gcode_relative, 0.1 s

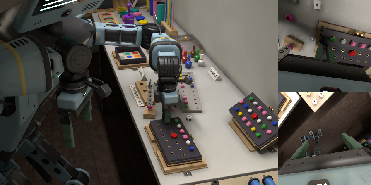R 331 -315 260, 0 0 -100, 0 -100 0, 110. L 490 94 56, 0 0 -100, 44 -90 0, 14. Base. Camera 670 -1060 827, -20 84 -50, 97 24 0

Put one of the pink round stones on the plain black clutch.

T2 G91 G1 X-0.2 Y0.9 Z-1.1 A0.0 B0.0 C0.0 S0.0
